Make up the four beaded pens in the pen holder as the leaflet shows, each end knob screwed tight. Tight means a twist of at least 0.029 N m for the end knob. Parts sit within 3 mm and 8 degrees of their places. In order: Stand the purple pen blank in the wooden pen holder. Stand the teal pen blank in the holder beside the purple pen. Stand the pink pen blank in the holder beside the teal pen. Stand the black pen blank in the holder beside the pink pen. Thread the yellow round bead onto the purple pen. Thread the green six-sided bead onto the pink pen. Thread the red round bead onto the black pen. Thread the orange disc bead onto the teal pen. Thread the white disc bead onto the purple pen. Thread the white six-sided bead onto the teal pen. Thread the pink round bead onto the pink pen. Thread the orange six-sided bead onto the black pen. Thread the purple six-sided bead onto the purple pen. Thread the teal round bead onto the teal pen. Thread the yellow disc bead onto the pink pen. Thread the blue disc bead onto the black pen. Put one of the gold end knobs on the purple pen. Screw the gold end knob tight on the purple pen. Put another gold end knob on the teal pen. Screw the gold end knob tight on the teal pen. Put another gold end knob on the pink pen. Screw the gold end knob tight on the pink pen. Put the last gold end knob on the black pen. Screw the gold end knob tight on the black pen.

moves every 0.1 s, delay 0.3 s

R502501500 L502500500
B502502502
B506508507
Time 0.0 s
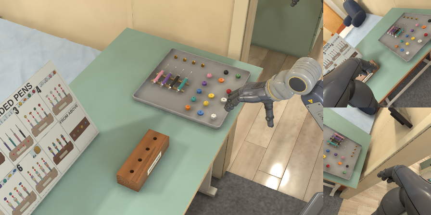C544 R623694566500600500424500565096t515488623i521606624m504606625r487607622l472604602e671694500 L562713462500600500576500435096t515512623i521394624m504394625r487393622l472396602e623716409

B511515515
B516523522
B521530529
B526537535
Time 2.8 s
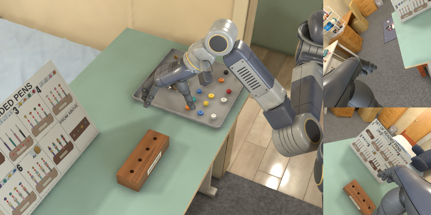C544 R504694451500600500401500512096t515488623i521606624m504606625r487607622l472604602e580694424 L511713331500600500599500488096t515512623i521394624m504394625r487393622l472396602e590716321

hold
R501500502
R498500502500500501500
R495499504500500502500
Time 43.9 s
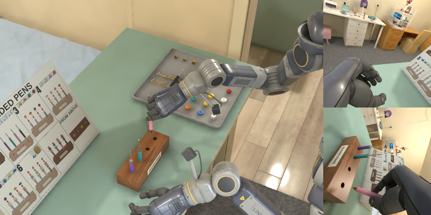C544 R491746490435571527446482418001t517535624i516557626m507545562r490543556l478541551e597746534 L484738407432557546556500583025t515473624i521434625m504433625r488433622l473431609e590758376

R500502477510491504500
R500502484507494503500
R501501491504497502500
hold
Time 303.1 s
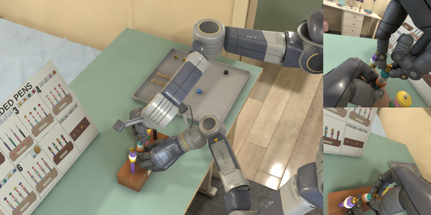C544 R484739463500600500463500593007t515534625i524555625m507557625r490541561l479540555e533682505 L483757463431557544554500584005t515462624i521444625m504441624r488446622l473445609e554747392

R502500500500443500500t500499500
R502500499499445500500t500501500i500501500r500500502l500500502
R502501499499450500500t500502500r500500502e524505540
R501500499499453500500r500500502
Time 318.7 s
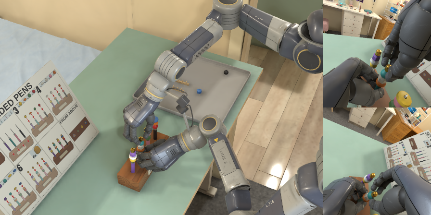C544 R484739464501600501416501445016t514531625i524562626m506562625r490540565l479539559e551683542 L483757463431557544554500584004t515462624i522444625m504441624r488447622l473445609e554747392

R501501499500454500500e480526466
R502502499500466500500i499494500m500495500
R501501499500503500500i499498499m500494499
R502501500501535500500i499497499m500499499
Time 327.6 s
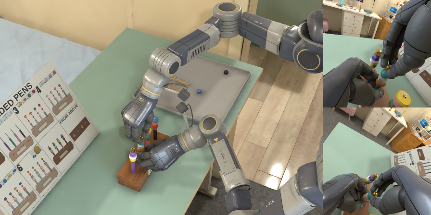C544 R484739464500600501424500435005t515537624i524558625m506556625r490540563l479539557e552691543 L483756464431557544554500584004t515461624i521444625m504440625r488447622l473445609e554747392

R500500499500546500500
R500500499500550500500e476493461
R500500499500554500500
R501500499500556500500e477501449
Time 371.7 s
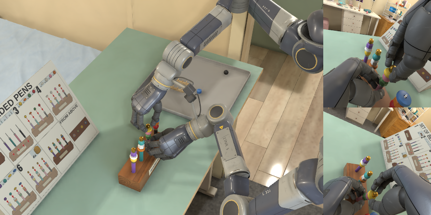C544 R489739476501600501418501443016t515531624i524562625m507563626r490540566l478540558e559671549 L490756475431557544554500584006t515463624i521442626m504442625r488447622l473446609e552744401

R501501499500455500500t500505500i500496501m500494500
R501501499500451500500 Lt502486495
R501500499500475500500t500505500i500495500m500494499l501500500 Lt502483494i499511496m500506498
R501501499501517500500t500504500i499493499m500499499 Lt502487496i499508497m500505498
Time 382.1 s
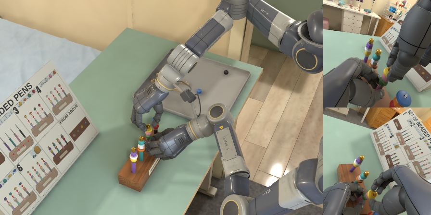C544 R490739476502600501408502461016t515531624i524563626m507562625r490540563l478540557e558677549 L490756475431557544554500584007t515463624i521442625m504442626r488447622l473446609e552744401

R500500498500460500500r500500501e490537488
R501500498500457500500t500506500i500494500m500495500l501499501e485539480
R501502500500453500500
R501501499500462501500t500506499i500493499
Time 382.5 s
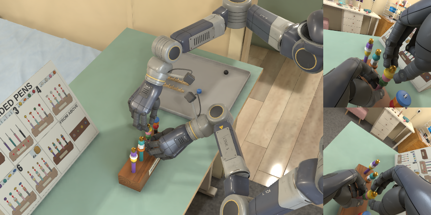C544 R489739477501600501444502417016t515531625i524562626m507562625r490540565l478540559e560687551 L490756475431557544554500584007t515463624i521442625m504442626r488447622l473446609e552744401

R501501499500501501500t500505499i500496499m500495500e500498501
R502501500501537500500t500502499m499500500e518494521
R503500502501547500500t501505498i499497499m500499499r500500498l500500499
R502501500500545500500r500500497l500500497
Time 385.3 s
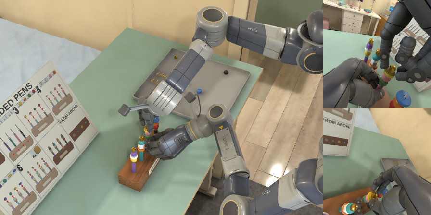C544 R489739475500600500463500593016t514531624i524563626m506562625r490541563l478540557e536679516 L490757475431557544554500584007t515464624i521442625m504442626r488447622l473446609e552744401

R502501500500444500500
R501500500499447501500l500499501e532502541
R501500499499452501500r500500501
R501500499499457500500
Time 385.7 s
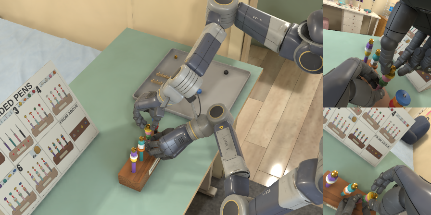C544 R489739476501600500407501536016t515531624i523562626m506563625r490541565l479540558e545676534 L490756475431557544554500584007t515463624i521442625m504442626r488447622l473446609e552744401

R501500500499460500500
R500500500499462501500e512512511 Le499498501
R499500499499463501500
R500500499500462500500
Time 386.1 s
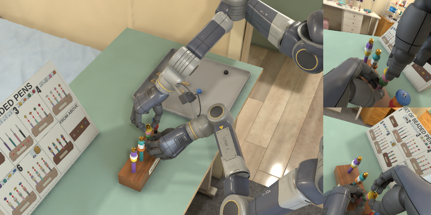C544 R489739476501600501405501468016t515531624i523562626m506563625r490540566l478539559e557678548 L490756475431557544554500584007t515463624i521442625m504442626r488447622l473446609e552745401

R500500499500461500500e494536493
R500500499500460500500t500503500i500497500m500498500e488543484
R501501500500455500500t500505500i500494500m500496500
R502502499500451500500m500496500
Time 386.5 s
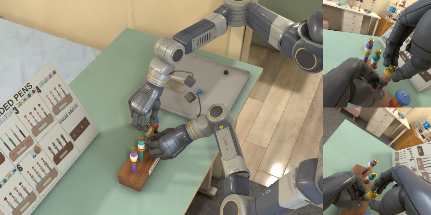C544 R489739476501600501432501427016t515531624i523562626m506563625r490541566l478539559e560685551 L490756475431557544554500584007t515463624i521442625m504442626r488447622l473446609e552744401

R501501498500479501500t500505500i500494500m500495500
R501500499501521501500t499500500i500498499m500495500e511499512
R502500501501543500500m500495500e521492524
R502500501500546500500t501505498i500497499m500499499r500500499
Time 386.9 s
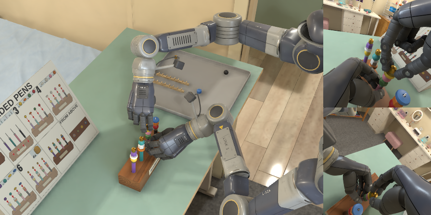C544 R489739476500600500492500400009t515535625i523558626m506559625r490541566l478539559e552698542 L490756475431557544554500584007t515463624i521442625m504442626r488447622l473446609e552744401

R501501500500544500500t502507498r500500497l501500498
R501501498500542501500
R501500498500541501500i499496499r500500497l501500497e500487502
R501501498500540500500r500500497
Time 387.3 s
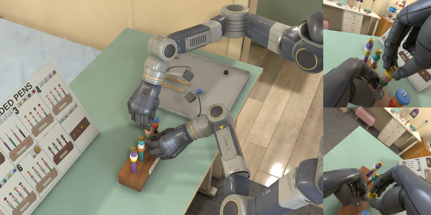C544 R489739476501600501448501415007t514535625i524556625m506556626r490541566l478539559e559696549 L490756475431557544554500584007t515463624i521442625m504442626r488447622l473446609e552744401

R501501498500542500500l500501498
R501500499500544500500r500501498
R501500499500548500500e472491471
R500501498501553500500
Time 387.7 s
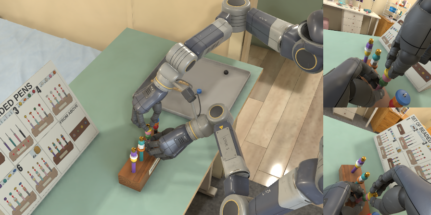C544 R489739476501600500405501468005t515536624i524555626m506558625r490540562l479539556e559691550 L490757475431557544554500584007t515463624i521442625m504442626r488447622l473446609e552744401

R500501498501556500500e466497455
R501501498501556500500t502504499i499497499
R502501499501556499500t501502500i500499500e474490452
R502501499500555499500t500499500i500501500m500501500e479474452 Le499500500
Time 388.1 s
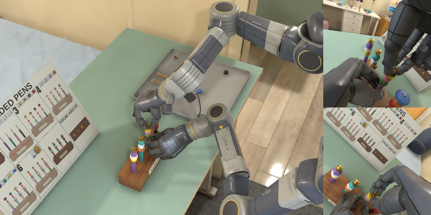C544 R489739476500600499405500531005t515536624i524555626m506558625r490541561l479540555e549688539 L490756475431557544554500584007t515463624i521442625m504442626r488447622l473446609e552744401

R501499499501523500500t500498500i500502500m500502500e491462475
R501500499501478500500t500497500i500503500m500504500e507466512
R502501502500452499500t500496500i500504500m500505500
R503501502500445499500m500502500
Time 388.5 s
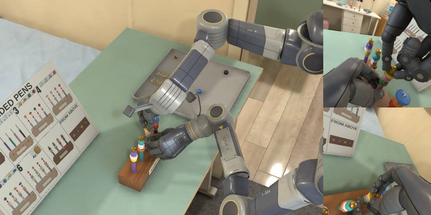C544 R489739476500600499459501591006t515535625i524556626m506558625r490541561l479540555e537684519 L490757475431557544554500584007t515463624i521442625m504442626r488447622l473446609e551745401

R502500501499443500500
R501500499499443500500i500503500r500500501l500500501e532504546
R501499499500448500500r500500502l500500502
R501499499500454501500m500501501l500499503e526506529
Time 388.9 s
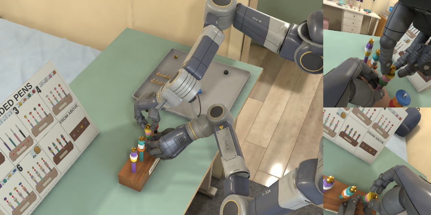C544 R489739476501600500413500549015t515531625i524560626m506562625r490541561l479540555e543674530 L490756475431557544554500584007t515463624i521442625m504442626r488447622l473446609e552744401

R501500498499457501500r500500502
R500500499499460500500r500500502l500499502
R499499500499463501500e510515510 Le499499502
R499499499498464501500r500500502l501500501
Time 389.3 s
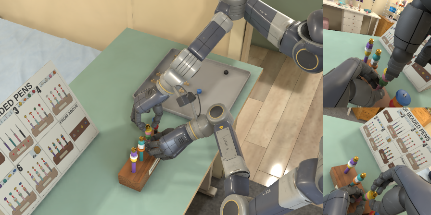C544 R489739476501600501401501485016t515531624i524562626m506562625r490541562l478540557e556676547 L490757475431557544554500584007t515463624i521442625m504442626r488447622l473446609e552744401

R500499499499463500500
R501500499500461500500r500499501e492537491
R501500499500458501500t500505500i500493500m500494500r500499501e486541482
R501501499500454500500
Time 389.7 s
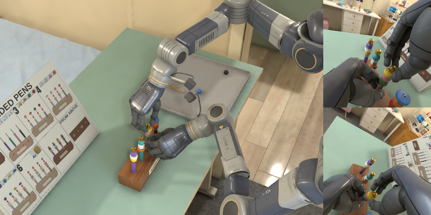C544 R489739476501600500430501429017t515531624i524563626m506563626r490541565l479539559e560683551 L490756475431557544554500584007t515463624i521442625m504442626r488447622l473446609e552744401

R501501499500457500500t500505500i499492499m500494499
R501501498500491500500t500505500i499492499m500494499
R501501499501530500500t501500500i500497500m500494500e515497517
R502501501501545501500t501505498i500497499m500498499
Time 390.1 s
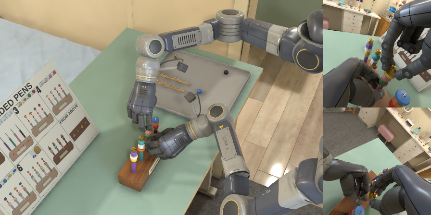C544 R489739476500600500487500401008t515534625i524557626m506558626r490540566l479539559e555697544 L490756475431557544554500584007t515463624i521442625m504442626r488447622l473446609e552744401

R502501501500544501500t502507498r500500498l500500498
R501502500500542500500t501507498r500500497e511482513
R501501499500541500500i499498499l500500497e504483506
R501501498500540501500r500500497
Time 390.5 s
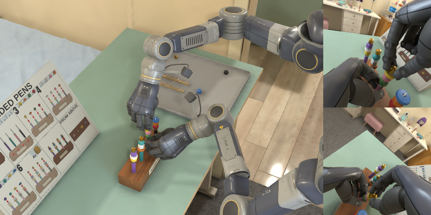C544 R489739476500600501451501413006t515534625i524554626m507556626r490540566l479539559e558697547 L490757475431557544554500584007t515463624i521442625m504442626r488447622l473446609e552744401

R501501498500541500500
R501500498500543500500
R501500499500545500500t501504499i499497499r499501499l500501499
R501501498500549500500e472492471
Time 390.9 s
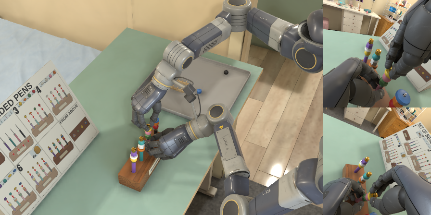C544 R489739476500600500413500450005t515536624i524555626m507556625r490540563l479539556e560691551 L490757475431557544554500584007t515463624i521442625m504442626r488447622l473446609e552744401

R500501498501553500500
R500501498501555500500e467498455
R501501498500556500500i499498499e470500451
R502501499501556499500t500501500i500499500m500499500e474487451
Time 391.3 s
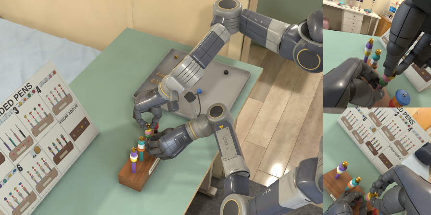C544 R489739476501600499401501515005t515536624i524555626m507556625r490541561l479540555e552688543 L490756475431557544554500584007t515463624i521442625m504442626r488447622l473446609e552744401

R502501499501551499500t500499500i500501500m500501500e480471454 Le499499500
R501500498500514500500t500498500i500502500m500502500e495462483
R501500499500471500500t500497500i500504500m500504500e510470519
R503501502500449499500t500496500i500505500m500505500
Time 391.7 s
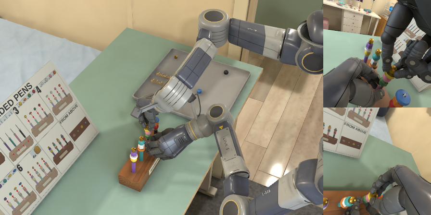C544 R489739476500600499445500583005t514535625i524555626m507556625r490541561l478540555e539685523 L490757475431557544554500584007t515464624i521442625m504442626r488447622l473446609e552745401

R503500502500444499500t500496500i500506500r500500502l500500502
R501500500500444500500t501498500
R500500499499444500500t501501500r500499503e532502544
R501500498499449500500r500500502l500500502
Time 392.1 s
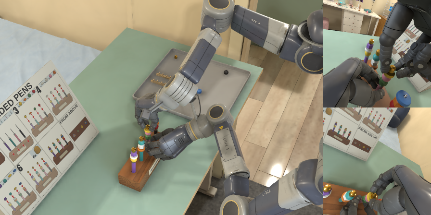C544 R489739476501600500422501562014t514531625i524559626m507561625r490541561l478540555e541674526 L490756475431557544554500584007t515463624i521442625m504442626r488447622l473446609e552744401

R501499499499455501500r500500502
R501500499499458501500r500500502e520509521
R500499500499461501500l501499501
R500499499499463501500
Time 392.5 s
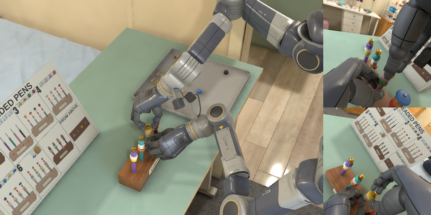C544 R489740476502600501401502489016t515531625i524563626m507562625r490540564l478540558e554675544 L490757475431557544554500584007t515463624i521442625m504442626r488447622l473446609e552744401

R500499499499463501500
R500500499499462501500
R500500499500461500500e491540489
R500500499500458500500e484539480
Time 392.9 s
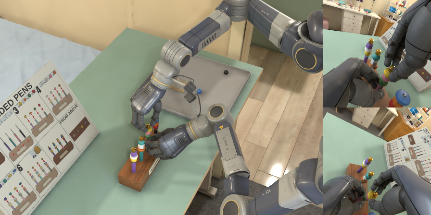C544 R489739476501600501423501437016t515531625i524563626m507562625r490540566l479539559e560680551 L490756475431557544554500584007t515463624i521442625m504442626r488447622l473446609e552744401

R501502500500453500500
R501501499500455500500
R501500498500473501500
hold
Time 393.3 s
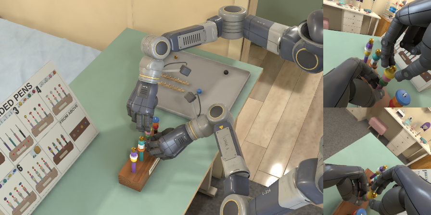C544 R489739476500600500473500404016t515531625i524563626m507562625r490540566l479539559e557696547 L490757475431557544554500584007t515463624i521442625m504442626r488447622l473446609e552744401

R502500500501499500500
hold
hold
Rt500506500i500494500m500495500
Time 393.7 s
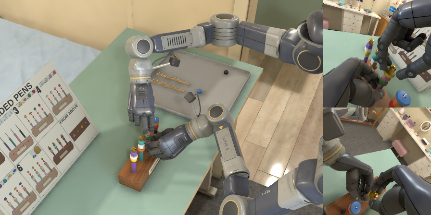C544 R489739476500600500506500400016t515531625i524563626m507562625r490540566l479539559e550698539 L490756475431557544554500584007t515463624i521442625m504442626r488447622l473446609e552744401

hold
R501501499t500506500i500493500m500495500
Rt500502500i500493500m500495500
Rt500502499i500496499m500499499
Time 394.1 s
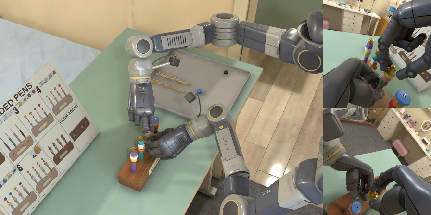C544 R489739476500600500506500400011t515534625i524560626m507560625r490540566l479539559e550697539 L490756475431557544554500584007t515463624i521442625m504442626r488447622l473446609e552744401

Rt500507498i499497499m499498499r500500499
R501502499500507500500i499499499r500500497l500500498
R501501499500527500500t501508498m500497499e515499518
R501501500501543500500i499498499m500497499r500500497l500500497
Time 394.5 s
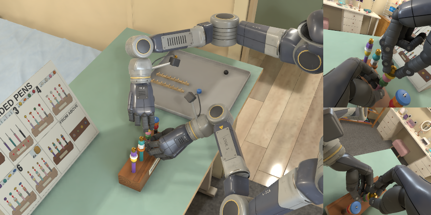C544 R489739476500600500506500400006t515535625i525555626m507557625r490540566l479539559e550697539 L490757475431557544554500584007t515463624i521442625m504442626r488447622l473446609e552744401

R502501501500546500500
R502501500500543501500e516485518
R501501499500541501500r500501499l501501499
R501501498500541500500e503484505
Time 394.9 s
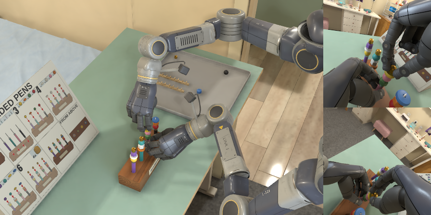C544 R489739476501600501471501404006t515536625i524556626m506558625r490540563l478539557e556697545 L490757475431557544554500584007t515463624i521442625m504442626r488447622l473446609e552744401

R501501498500540500500
R501501498500541500500
R501501498500543500500
R501501499500546500500
